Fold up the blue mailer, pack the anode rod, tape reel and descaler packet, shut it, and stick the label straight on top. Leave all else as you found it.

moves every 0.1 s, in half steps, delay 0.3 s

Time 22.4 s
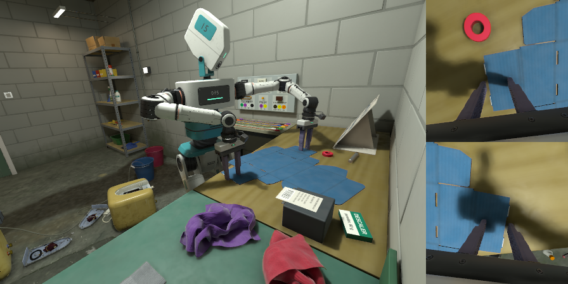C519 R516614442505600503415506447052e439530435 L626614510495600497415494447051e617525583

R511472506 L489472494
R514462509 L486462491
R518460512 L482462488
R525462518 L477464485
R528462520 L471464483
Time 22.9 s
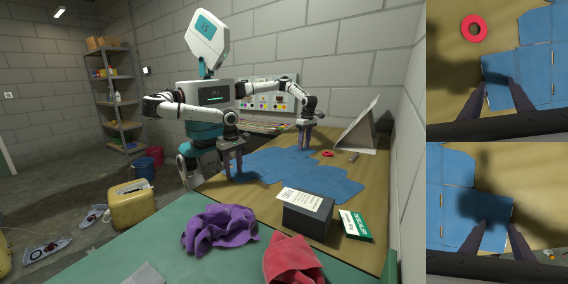C519 R517612442505600503415506447052e441529435 L624612509495600497415494447052e617524583

R534466524 L466466478
R538472524 L462472477
R541480527 L458480475e499484485
R543486530 L456488474
R545494530e533492507 L455494472
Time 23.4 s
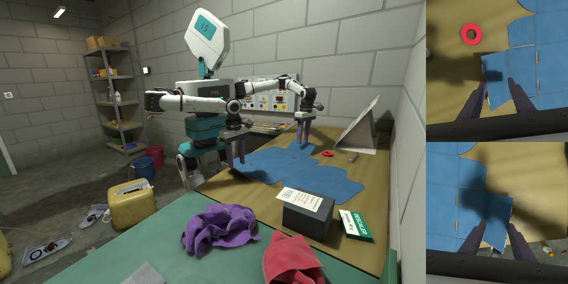C519 R521601445505600503415505448053e444524436 L620601507496600497415495447052e617521582

R543500528 L458500475
R527498518 L473498484
R514494501 L492494488
R524494466 L518494463
R541500435 L541500433
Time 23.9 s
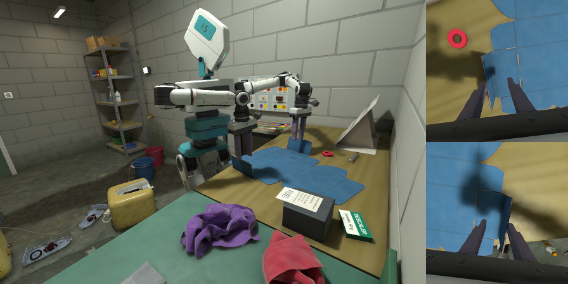C519 R532595451505600503415506447050e454521438 L610595500495600497415494447050e617517577

R553516423 L546514418e493494417
R557528426 L540526417
R548534441 L531536431
R534542458 L523542450
R520550476 L514548472
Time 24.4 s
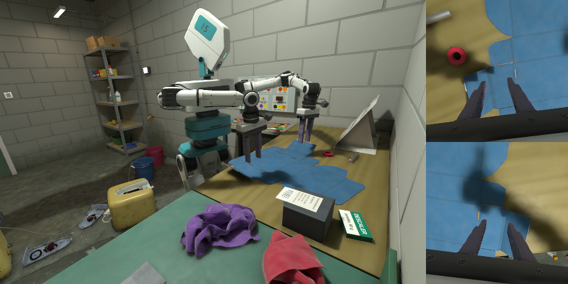C519 R541595440506600505415508447050e461523439 L616595487493600497415492447050e616517564

R508552490 L506550489
R503532497 L503532497
R502510500 L500510500
hold
hold
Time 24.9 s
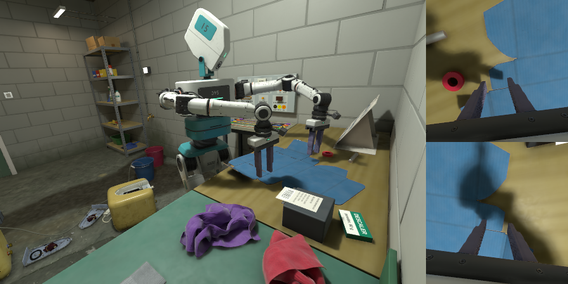C519 R548608430506600505415508447050e471531443 L621607476493600497415492447050e614523550

R500512500 L498512500
R502524500 L498524500
R502528500 L498530498
R504526501 L497526497e497502493
R509516506 L489516494e496498489
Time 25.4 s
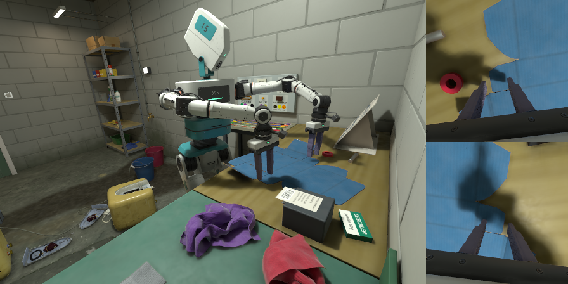C519 R549610430507600504415508447050e472532443 L621610476493600496415492447050e614524550

R516508510 L484506490
R520506512 L480504490
R518500512 L486500491
R512490509 L489490494
R514476509 L489476494
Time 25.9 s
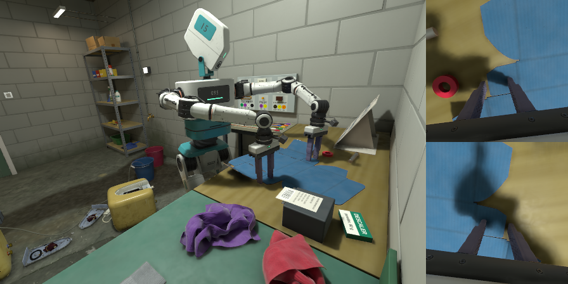C519 R550614431505600503415506448052e474535445 L620614475494600496415493447051e613524548

R516464512 L486464491497500503500
R519462516 L480462488
R522464519504498493500 L477464485497500505500
R528464520506498489500 L471464482494500509500
R532466523512500484500 L468466479490502516500
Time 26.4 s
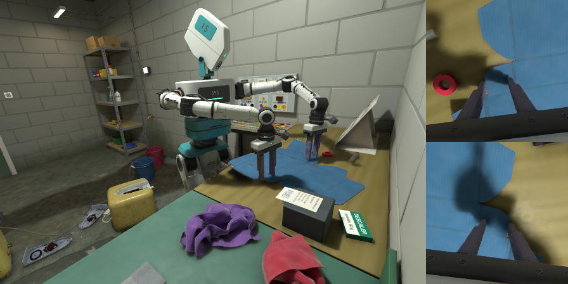C519 R552610431505600503415506447052e476533446 L619610474495600497416494447052e613523548

R535470526514500481500 L464470478487502522500
R537476526515498477500 L462478476484502525500
R539482527518498473500 L462484476484502527500
R539492527518500473500 L462492476484500527500
R539500527518500475500 L462500476484500525500e505516513
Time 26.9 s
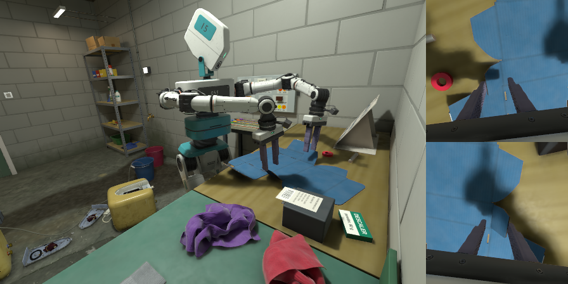C519 R557599435513599508416516448052e474529445 L613599471487599492417484447051e613520550

R537510526517500477500 L464510478484500525500e505516507
R534518524514500481500 L468518479487500522500e504526509
R528530520508500490500 L471530482493500513500e502528500
R526542520505500497500 L475540484e498518489
R527536516 L475534482e496514489
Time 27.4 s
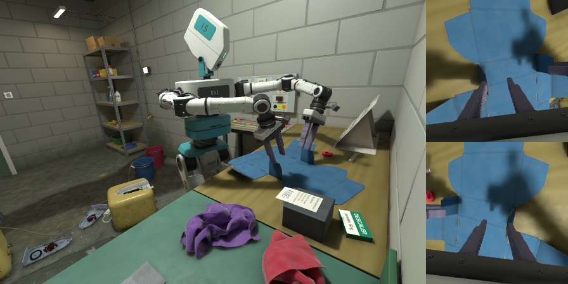C519 R566594440533592520422539451049e470533442 L604594465468592479422462451049e614523552

R518534512 L480534490e497512487
R511538506 L489538494
R506536501 L497538497
R500528500 L502528500
R497520497 L503520503
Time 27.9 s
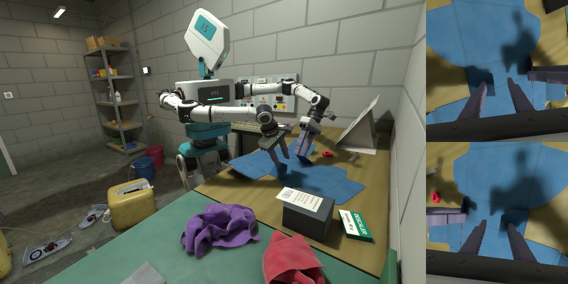C519 R573602445540588525425547453050e473539445 L597601460461588475425453453050e614528550

R497512497
hold
hold
R491472494491500514500 L509472506509500488500
R482440490484500527500 L518440512518500475500
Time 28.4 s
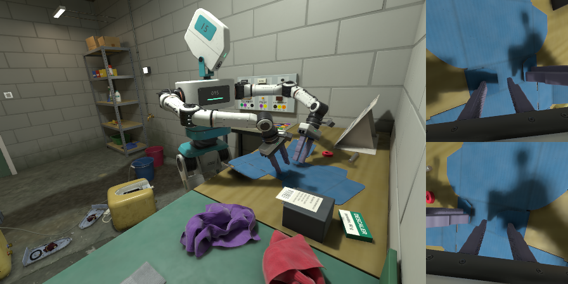C519 R574609446540588525425547453049e474542446 L596609460460588475425453453049e614531549

R470420489482500527500 L524420522516500473500
R453426492485500523500 L528426539516500475500e496436511
R432454512490500516500 L520454568512500482500
R415484535494500511500 L505484593508500490500
R407504550496500509500e429480466 L496504604506500493500
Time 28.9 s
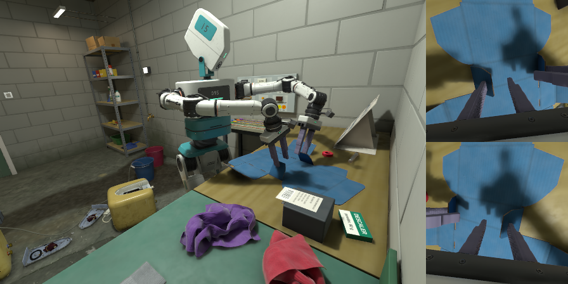C519 R570598444526595516419531449050e478532447 L599598463473595483420469449050e613522548

R410512556496500509500e434478476 L488510602506502493500
R416518560496500509500 L482518603506502493500
R417522564498498510500 L480522602506500493500e503510582
R418522566498498508500 L478522602506500493500
R421524565498500508500 L477524597506500493500
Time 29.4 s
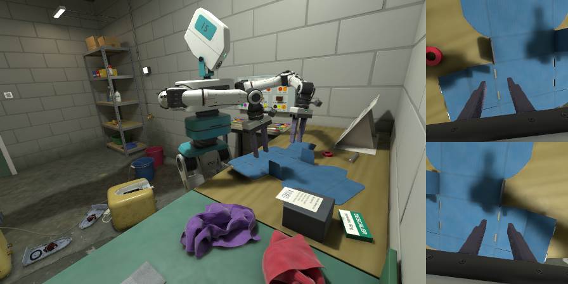C519 R547593453515598508416517448050e462523440 L601593487486598490417483448050e616516568

R432530557498500508500 L480530586505500495500
R445536547499500506500 L483538570505500497500
R461546537499500504500 L485546550504500499500
R478548526 L485548532
R491532514 L491532514
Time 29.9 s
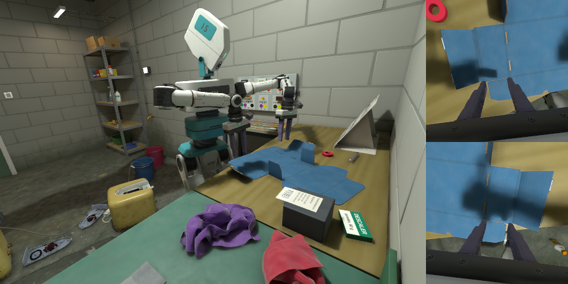C519 R527599469509599505416510447050e452522437 L596599512492599494416490447050e616522591

hold
hold
hold
R500512500 L500512500
R502524500 L498524500
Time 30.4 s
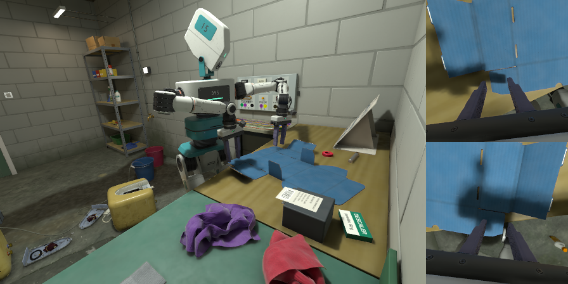C519 R520609476507600504415508447050e452526437 L592609522493600496416492447050e614526596

R502530500 L496528499
R502526500 L497526497
R509514506 L489516494
R516506512 L482506488
R518504512 L480504488
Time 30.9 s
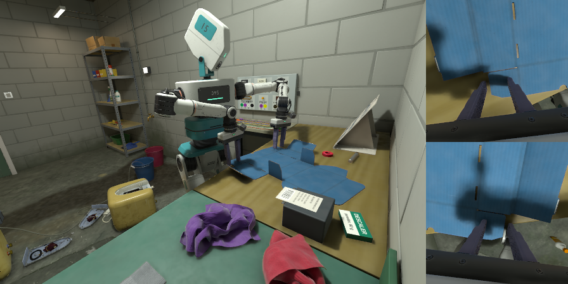C519 R520613476507600504415508447050e452528437 L592613521493600496416492447050e615527595

R516500510 L486500491
R512488509 L489490494
R514474509 L489476494
R516466510 L485466493
R520462512 L482462490
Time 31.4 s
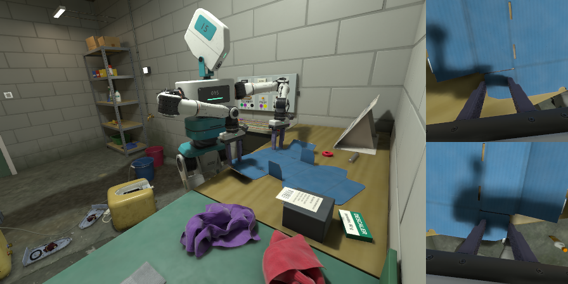C519 R522614477505600503415506447052e456529437 L590614520495600497416494447052e616526591

R525462516506500493500 L476464487496502507500
R529464518506500489507 L471466483494502511500
R532466521510498482500 L467468481490500516507
R536470522513498476500 L466470478485500521500
R540476525516500473500 L462476477482500527500
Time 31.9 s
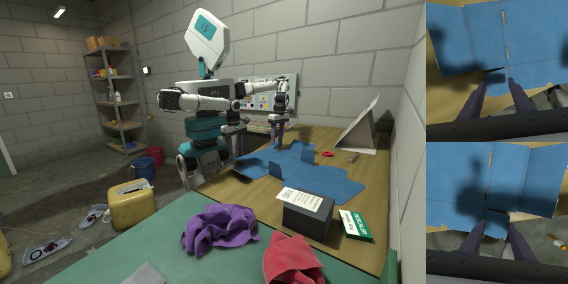C519 R524605479505600504415506447053e457525438 L587605519494600496416493447053e616525591

R542482525518500473500 L462484477482502529500
R542492525518500473500 L460492477484502527500
R540500525518500473500 L460500475484500527500
R536510522518500475500e477534495 L462510477486500528500
R533518519515500479500e484530497 L467518481487500524500
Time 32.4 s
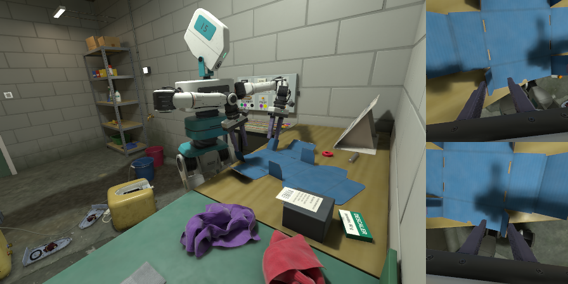C519 R532595484524596514419528449050e452525437 L580595514477596484419472449050e614525596

R531530519 L469530483
R527540516503500497500 L473540484499500506500
R527530516 L473532482
R518536512 L480536490
R511538506 L489538494e504496480
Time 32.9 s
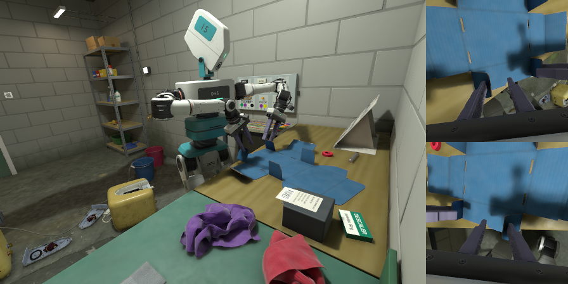C519 R541598490539589525425546453050e449531436 L570598508461589476425454452050e614528598

R506534501 L497534497
R498528500 L502526500
R496520499 L503520503
R496512499 L503512503
hold
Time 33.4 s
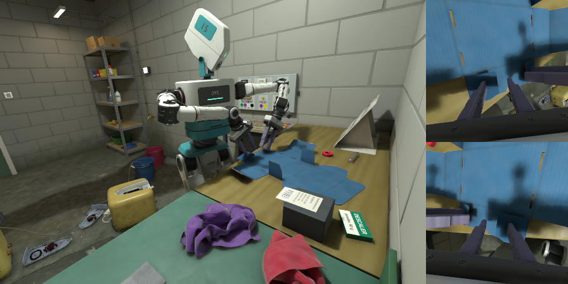C519 R545606492540588525425547453050e454537437 L567607506460588475425453453050e616527591

hold
R493474494491500514500 L507472504509500488500
R484442488484500527540 L516440510516500475500
R477422485484502527540 L528424512517500471500
R469426483487506524540 L536428512516500475500
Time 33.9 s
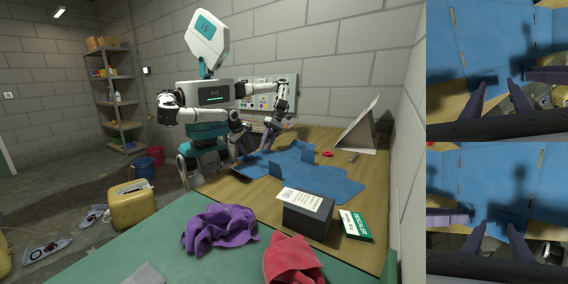C519 R544608492539589524425546453049e453538437 L567608506461589476425454452049e616528592

R474452486494518517540 L534452493510500482500
R485482493502528511540 L531482472505500487500
R491498494505534507532 L529496461503500488500e501476455
R493502494505536505500 L527498459501500488540
R493502496505536505500 L518500463501500488540
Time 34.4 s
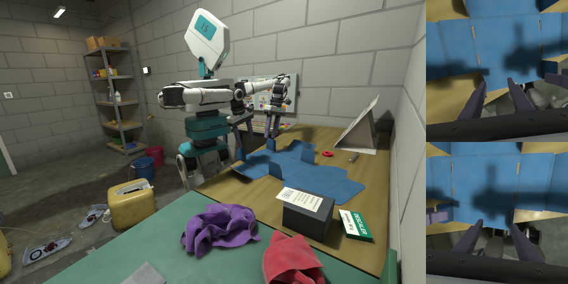C519 R538592488521597512413524457077e461522439 L575592507482598487417478448050e616520585

R493500496505534505500 L509504469501498488540
R493500496505534505500 L498508473500498490540
R493500496505536507500 L489510477500500490540
R493500496505536507500 L484510478500500490500
R493500496503534505500 L482510480500500490500
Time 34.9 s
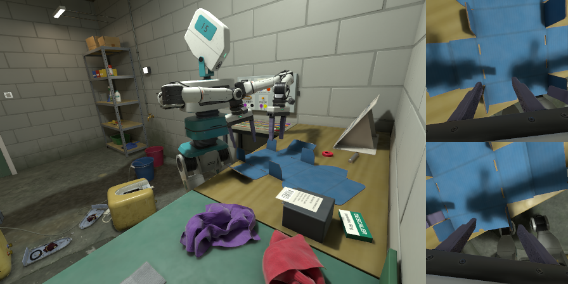C519 R536592487519598510403520490098e460520439 L580592497493599489416488447081e616515573

R490500498503534505500 L484510480500500490500
R490500498505536505500e498488502 L484510480500500492500
R493500496505536505500 L484510478500500492500
R493500496505534505500 L486512481500500492500
R491500496505534505500 L489516485502500492500e488492463
